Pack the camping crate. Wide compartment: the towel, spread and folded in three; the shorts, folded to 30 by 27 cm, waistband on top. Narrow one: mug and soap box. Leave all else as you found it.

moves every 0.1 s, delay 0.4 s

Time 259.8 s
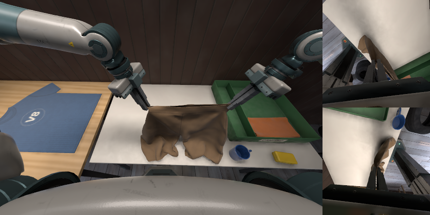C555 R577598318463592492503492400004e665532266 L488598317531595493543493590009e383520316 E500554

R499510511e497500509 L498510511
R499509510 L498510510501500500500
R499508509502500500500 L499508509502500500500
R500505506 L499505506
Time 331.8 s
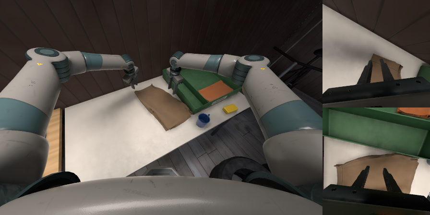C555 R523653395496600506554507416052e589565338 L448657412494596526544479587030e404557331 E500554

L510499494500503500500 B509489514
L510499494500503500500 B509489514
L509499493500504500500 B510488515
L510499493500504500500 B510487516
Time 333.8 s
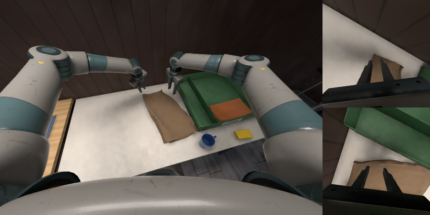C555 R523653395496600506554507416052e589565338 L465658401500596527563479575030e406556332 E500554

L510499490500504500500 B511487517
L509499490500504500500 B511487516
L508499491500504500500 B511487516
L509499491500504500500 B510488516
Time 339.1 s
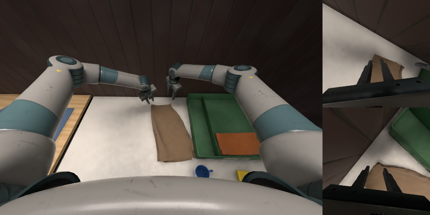C555 R523671395496600506554507416052e585576336 L481675386506596526580480556030e412566333 E500554

hold
R501499499500501500500 L500498499500503500522
R501500498500502501500 L500499499500506501500
L500499499500509501500
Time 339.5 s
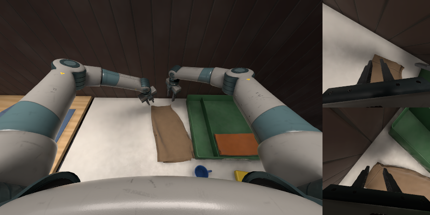C555 R523675395496600506554507416052e584578336 L481679386506596526580480556030e413569333 E500554

R500500497499502501500 L500499499500511502500
R500501497499503502500 L501499499499512502500
R500501497499504502500 L501500499499513502500
R501502497499504502500 L501500499499514502500
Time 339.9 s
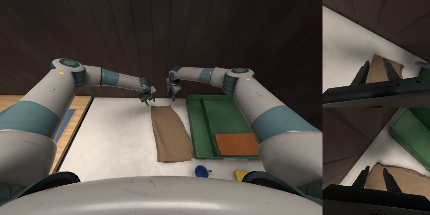C555 R523675395496600506552507415052e584578336 L481679386507597525582480553052e413568333 E500554

R500501498499504502500 L501500498500515502500
R500502497499504502500 L500500499500517502500e505498502
R500502497499504502500 L500501499499518502500
R500503497499504502500 L500501499499519502500
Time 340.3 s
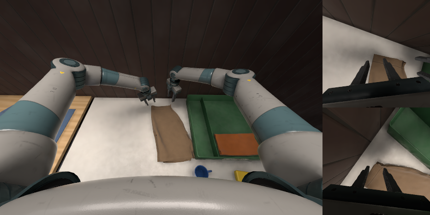C555 R523675395494600505549507413052e585579335 L481679386508597523590483541052e413568333 E500554

R500503497498505502500 L502502499499519502500
R500503497498505502500 L501502499499519503500
R500503497499505502500 L501502499499520503500
R500504497499505503500 L500502499499520503500
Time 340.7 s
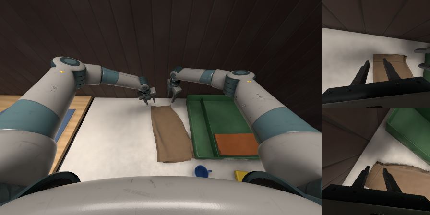C555 R523677394492600504545507411052e586580335 L481680386510597521597485522052e414567334 E500554

R500504497499505503500 L500502499499520503500
R500504497498505502500 L501502499500520502500
R499503497498505502500 L502502499500520501500
R499504496498505501500 L502502500500520501500
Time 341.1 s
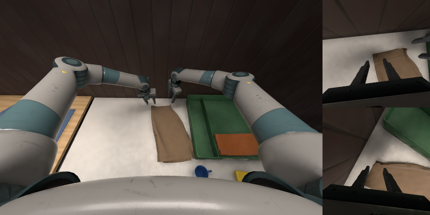C555 R523678394490599502539506408052e586581334 L482681386512598517599488498052e415567334 E500554

R499504496498505501500 L501502500500520501500
R499504497498505501500 L502503499500520501500
R499504497498504501500 L502504499500520501500
R499505497498504501500 L503504499500520500500
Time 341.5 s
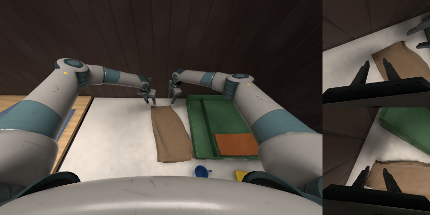C555 R523680393487599501534505406052e586583334 L482682386513598513596491474052e416569334 E500554

R498505497498504501500 L503504500500520500500
R498505497498505502500 L503504500500520501500
R498505497499505502500 L502504500500520501500
R498505497499505502500 L502504500500520501500
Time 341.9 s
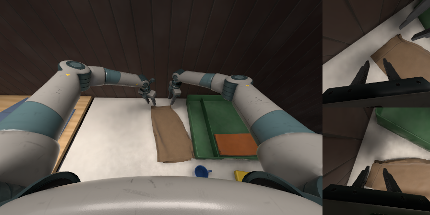C555 R522682392486599499528503404052e586585333 L483683386514599509587492452052e417571334 E500554

R499505497498505501500 L502504500500520501500
R498505496498505501500 L503505500500520500500
R498506496498505501500 L503505499500520500500
R499507497498505500500 L502506499500520500500
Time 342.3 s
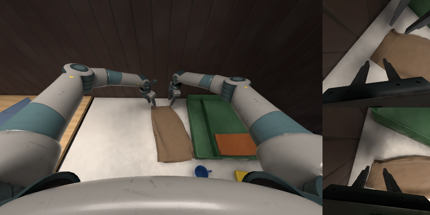C555 R522684392484599497523501403052e585587333 L484685387516599505573492432052e419574334 E500554

R499507497497505500500 L502505500500519500500
R499507497497505500500 L502506500500519499500
R498507496498505500500 L502506500500518499500
R498506496498504500500 L502506499500518499500
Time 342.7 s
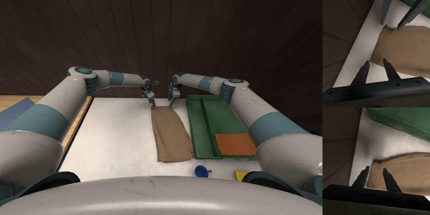C555 R521687391482598496517499401052e584589332 L485687387516599501555492417052e421577333 E500554

R498506497498504500500 L502505500501517500500
R499505498498503500500 L502505500501516500500
R498505497499503500500 L502505499500514500500
R499505498499503500500 L502505499500513499500
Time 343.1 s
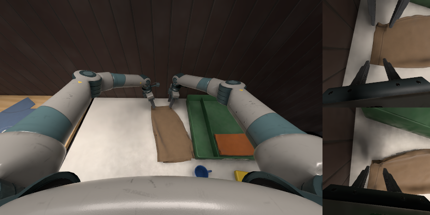C555 R521689390482598494511496401052e582591332 L485689387517599498537491407052e424581333 E500554

R499505497499503501500 L501504499500512499500
R499504497499503501500 L500504500500511500500
R499503497499503500500 L500503499500509500500
R499502498 L501502499500506500500
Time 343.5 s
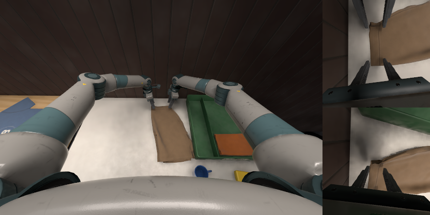C555 R520692390482598492507493400052e580592332 L486692388516598494516492402052e428584333 E500554

hold
hold
hold
hold
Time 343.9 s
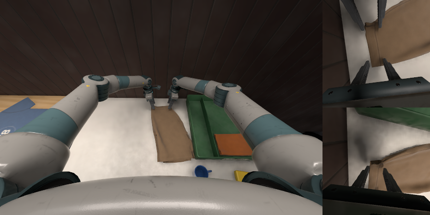C555 R520694389481598491503492400052e579594331 L486694388516598492503491400052e431586332 E500554

hold
hold
L499498498
hold
hold
L499498499
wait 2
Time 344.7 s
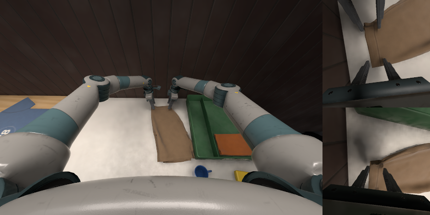C555 R520694389481598491503492400052e578594331 L486694388516598492501491400052e431586332 E500554

R500502499499499500500 L500503498
R499507499 L500507498499499500500
R498511499499499499500 L500511498499499501500
R499513499499499499500 L500513499499499501500
R499513500499499499500 L500513498499499501500
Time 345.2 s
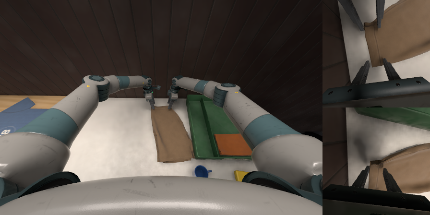C555 R520694389481598491503492400052e578594331 L486694388516598492502491400052e431586332 E500554

R499512499499499499500 L500512497
R499507499
L499503498499500500500
hold
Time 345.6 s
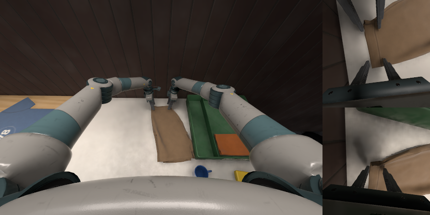C555 R519698390482598489504490401052e574596331 L486698388515598490503490401052e434589332 E500554

hold
hold
hold
R500500498 L500500498
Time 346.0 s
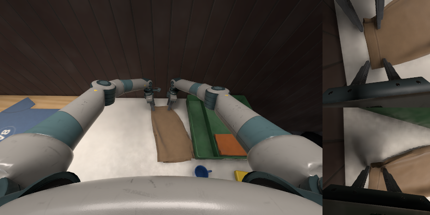C555 R519701390483598488505489401052e569598330 L486700388515598490503489401052e437592331 E500554

R500501497 L500501498
R499503497 L501503498
R499503497 L501503498
R499503498 L501503498
R500502498 L500503498
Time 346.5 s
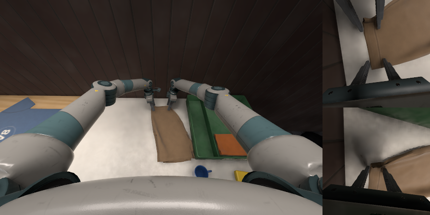C555 R519701390483598489505489401052e568598330 L486701388515598489503488401052e438592331 E500554

R500501498
hold
hold
R500501497500500500490 L500500498500500500490
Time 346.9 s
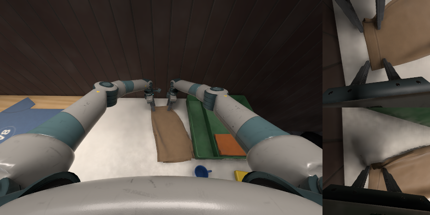C555 R518702390483598488505489401052e567599330 L486702388515598489503488401052e439593330 E500554

R500501497500500500490 L500501498500500500490
R500501497500500500490 L500502498500500500490
R500501498500500500490 L500502498500500500490
R500501498500500500490 L500501498501500500490
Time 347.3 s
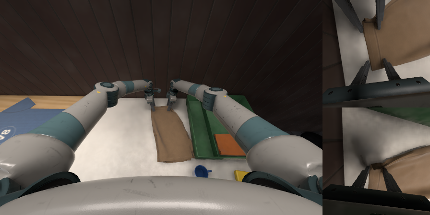C555 R518703390483598489505490401052e567599330 L486703388515598489503488401052e440594331 E500554

R500501498500500500490 L500501498501500500490
R500502498500500500490 L499502498501500500490
R500502498500500500490 L499503499500500500490
R500502499500500500492 L499503499500500500492
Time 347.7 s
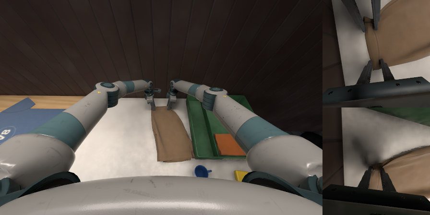C555 R518703390483598489505490401032e567599330 L486703388515598489503488401032e440594331 E500554

R500502499500500500492 L499503499500500500493
L499503499501500500495
hold
L499502498
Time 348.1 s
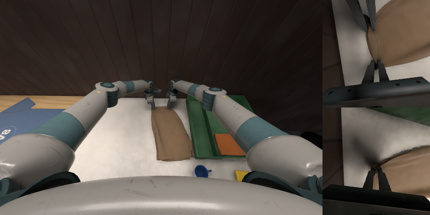C555 R518703390483598489505489401015e566600330 L487703388515598489503488401014e440594331 E500554

R501502498
L499503498
hold
hold
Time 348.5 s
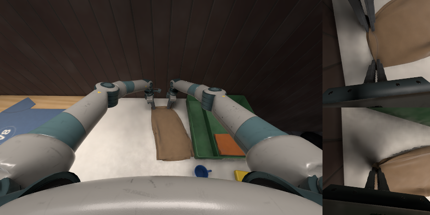C555 R518703391483598488505489401009e565600330 L486703389515598489503489401006e440594331 E500554

hold
L499502498
hold
L499503498
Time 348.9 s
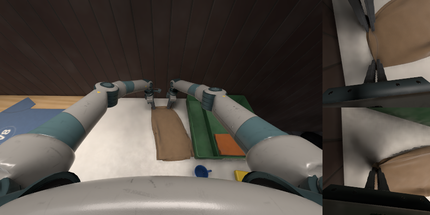C555 R518703390483598488505489401009e566599330 L487703388515598489503489401006e440594331 E500554

hold
hold
hold
R500503498
hold
R501502498 L499502498
hold
L499503498
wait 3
R500503498
hold
R501502498
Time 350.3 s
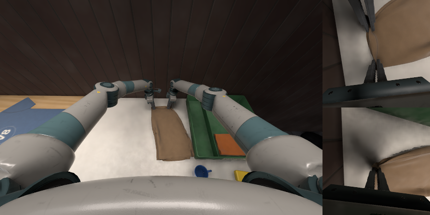C555 R518703390483598488505489401009e566600330 L487703388515598489503489401006e440594331 E500554

hold
hold
hold
R500503498 L499502498
hold
R501502498 L499503498
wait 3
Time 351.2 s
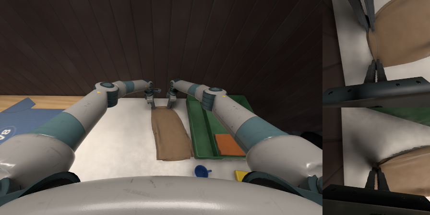C555 R518703390483598488505489401009e566600330 L487703388515598489503489401006e440594331 E500554

hold
R500503498
hold
R500502498
L499502498
hold
L499503498
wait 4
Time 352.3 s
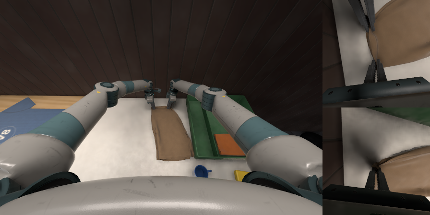C555 R518703390483598488505489401009e566600330 L486703388515598489503489401006e440594331 E500554

hold
L499502498
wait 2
R501497498501500500500 L499497498
R501491498502500500500 L499491497501499500500
R501485497502499500500 L499485496502499500500
R501479495503499500500 L499480495503499500500
R501475494503499500500 L500476494503499500500
R501472493503499500500 L501473493503499500500
R502471491503499500500 L501471490503498500500
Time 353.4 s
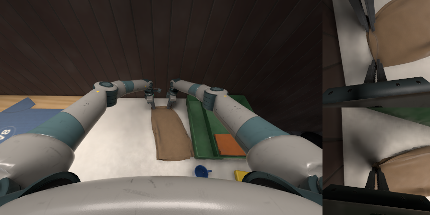C555 R518702390483598489505489401008e568599330 L487702388515598489503489401006e438593331 E500554

R502471489503499501500 L501470488503498500500
R502471487503499501500e526482501 L501471485503498500500
R502472484503499501500 L502471483503499500500
R502472482503499500500 L502472481503499500500
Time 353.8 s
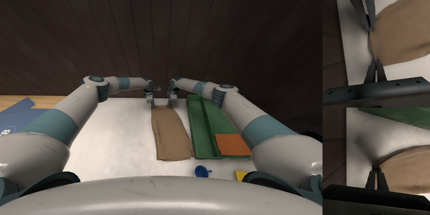C555 R518694388483598492506493400008e578595331 L487695386515599493505493400006e429586332 E500554

R503473480503499500500 L502474480503499500500
R503475479503499500500 L503475478503499500500
R503476479503499500500 L503476477503499500500
R503478477502499500500 L503478475502498501500
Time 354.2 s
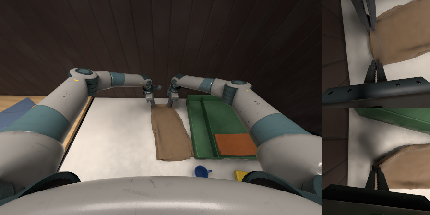C555 R519685384483598496507497400008e589589331 L487685382515599498507497400006e421577333 E500554

R504479477503499500500 L503479475502498501500
R504480475 L503481473502499500500
R504482474503499500500 L503482472503499500500e493485500
R504483473503499500500 L503483471503499500500e494485500
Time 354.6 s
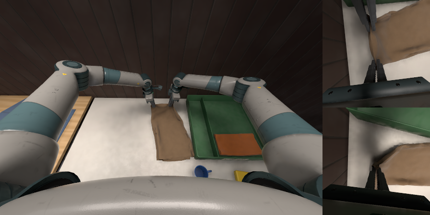C555 R520677378483598500508502400008e598584330 L488677375515599502508501400006e414569333 E500554

R503485473 L504484472503499500500
R503486474502499501500e515492495 L504486472502499500500
R503488476502499501500 L503489473502498500500
R503490477502499500500 L502491475502498501500
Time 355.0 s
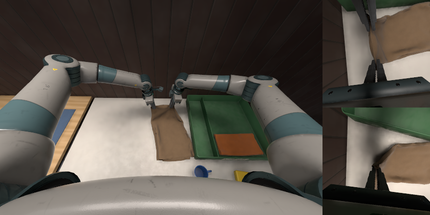C555 R521670370483598504509505401008e606581328 L489670367515599506510505401006e410563333 E500554

R503492478502499500500 L502492477502499501500
R502493481 L502493480
R502494484501500500500 L502494483501499500500
R501496489 L502496489
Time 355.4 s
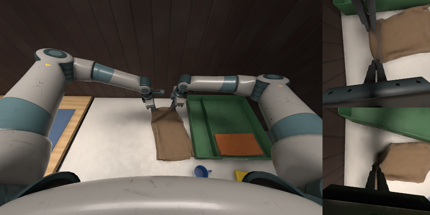C555 R523665362482598507510509401008e612578327 L491665357514598510511508401006e408559333 E500554

R501498494
hold
hold
hold
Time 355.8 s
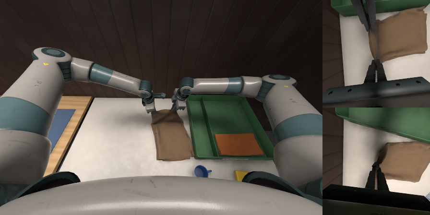C555 R523663355481598509511511401008e615577325 L492663351513598512512510401006e407558333 E500554

L499499498501500500500
hold
R499499498
hold
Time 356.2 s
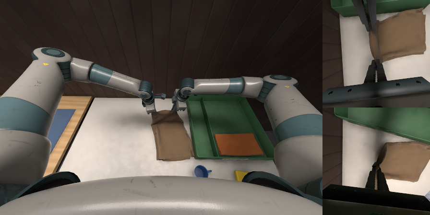C555 R524662354482598509511511401008e616577325 L492662349514598512513510401006e407558333 E500554

hold
hold
R501498495501500500500 L501498494501500500500
R501497490502500500500 L502497489
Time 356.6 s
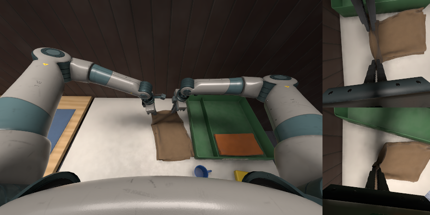C555 R524662354482598509511511401008e616577325 L492662349514598512513511401006e407558333 E500554

R502496485503499500500 L502496484502499500500
R502495482 L502495482502499500500e504499501
R503495480503499500500 L503495479503499500500
R503496479503500500500 L503496478503499501500
